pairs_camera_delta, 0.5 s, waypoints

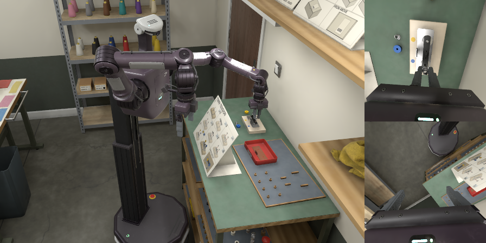R 13 16 1330, 1 84 55, 36 -51 78, 110. L 472 -31 2123, 1 84 55, 99 -7 10, 15. Base. Camera 1238, -1 -84 -55

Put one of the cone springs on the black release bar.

R: position x=+0 y=+0 z=+0 | L: position x=+0 y=+10 z=+7 grip=-9 | base forward=+0 left=+0 turn_left=+0.0
